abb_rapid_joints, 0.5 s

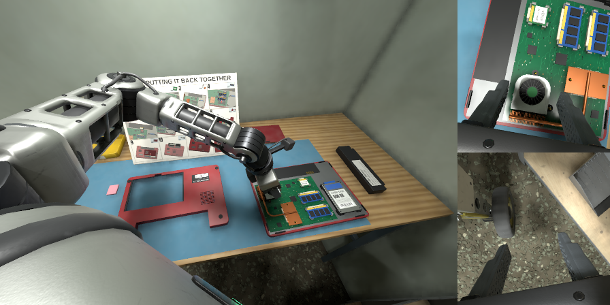R joints -39 0 10 54 -145 8 -51, -37 -281 498, 15 -5 -99, 15 -99 8, 60. L joints 78 38 -102 115 -123 54 34, 414 45 912, 28 -35 -89, -79 -61 -1, 61. Torso joints 475. Base. Head 28 47. Camera 110 37 1348, 60 32 -73, 47 -88 0
T_ROB_R: MoveAbsJ [-38.8,0.5,10.4,54.1,-145.0,8.5,-50.8], vmax, fine, tool0;
T_ROB_R: g_MoveTo 59.6;
T_ROB_L: MoveAbsJ [77.7,37.9,-102.4,115.1,-123.4,53.8,34.5], vmax, fine, tool0;
T_ROB_L: g_MoveTo 61.0;
Set_torso [475.3];
Set_base [0.0,0.0,0.0];
Set_head [28.0,47.0];

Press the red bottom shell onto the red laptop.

T_ROB_R: MoveAbsJ [-38.7,0.6,10.3,53.9,-144.9,8.4,-50.8], vmax, fine, tool0;
T_ROB_L: MoveAbsJ [84.3,40.6,-106.9,119.7,-117.6,55.8,16.3], vmax, fine, tool0;
